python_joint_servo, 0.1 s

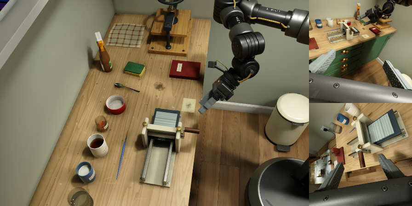R joints 81 71 -79 142 -81 -48 32, 488 -405 221, 75 -11 -65, -57 -59 -57, 80. L joints 65 47 -49 128 -51 10 -96, 445 73 332, 8 -92 -39, -100 -7 -4, 110. Torso joints 847. Camera 924 23 1068, -28 -52 -81, -83 55 -7
right.servo_j([1.422, 1.239, -1.380, 2.482, -1.421, -0.832, 0.558])
right.gripper.move(0.080)
left.servo_j([1.137, 0.828, -0.852, 2.240, -0.885, 0.167, -1.677])
left.gripper.move(0.110)
torso.move(0.847)

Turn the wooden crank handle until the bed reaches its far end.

right.servo_j([1.435, 1.237, -1.390, 2.486, -1.431, -0.827, 0.573])
left.servo_j([1.137, 0.828, -0.853, 2.240, -0.885, 0.165, -1.678])
